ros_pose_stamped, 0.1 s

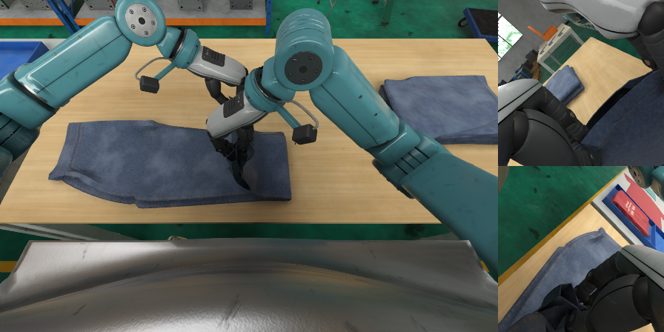R 327 27 225, 0 -7 -100, 0 100 -7, 1, tips 14 39 125, 22 55 125, 3 54 126. L 442 29 225, 0 -18 -98, 0 98 -18, 1, tips 16 -34 124, 20 -50 126, 4 -49 125. Base. Head 0 63. Camera 108 0 593, 45 0 -89, 0 -100 0
right_pose: {position: {x: 0.3273, y: 0.0272, z: 0.2251}, orientation: {x: -0.001, y: 0.999, z: -0.034, w: 0.000}}
right_gripper: {position: 0.0008}
right_thumb: {thumb_x: 0.0140, thumb_y: 0.0387, thumb_z: 0.1249}
right_index: {index_x: 0.0221, index_y: 0.0547, index_z: 0.1251}
right_middle: {middle_x: 0.0031, middle_y: 0.0544, middle_z: 0.1258}
left_pose: {position: {x: 0.4420, y: 0.0285, z: 0.2250}, orientation: {x: -0.002, y: 0.996, z: -0.088, w: 0.000}}
left_gripper: {position: 0.0007}
left_thumb: {thumb_x: 0.0158, thumb_y: -0.0339, thumb_z: 0.1244}
left_index: {index_x: 0.0205, index_y: -0.0504, index_z: 0.1256}
left_middle: {middle_x: 0.0044, middle_y: -0.0490, middle_z: 0.1247}
base: {forward: 0.0000, left: 0.0000, turn_left: 0.000}
head: {pan: 0.000, tilt: 1.108}

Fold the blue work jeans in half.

right_pose: {position: {x: 0.3273, y: 0.0312, z: 0.2231}, orientation: {x: -0.001, y: 0.999, z: -0.034, w: 0.000}}
right_gripper: {position: 0.0000}
right_thumb: {thumb_x: 0.0170, thumb_y: 0.0628, thumb_z: 0.1149}
right_index: {index_x: 0.0204, index_y: 0.0430, index_z: 0.1201}
right_middle: {middle_x: 0.0041, middle_y: 0.0458, middle_z: 0.1222}
left_pose: {position: {x: 0.4420, y: 0.0325, z: 0.2230}, orientation: {x: -0.002, y: 0.996, z: -0.088, w: 0.000}}
left_gripper: {position: 0.0000}
left_thumb: {thumb_x: 0.0176, thumb_y: -0.0563, thumb_z: 0.1160}
left_index: {index_x: 0.0195, index_y: -0.0349, index_z: 0.1188}
left_middle: {middle_x: 0.0047, middle_y: -0.0435, middle_z: 0.1214}
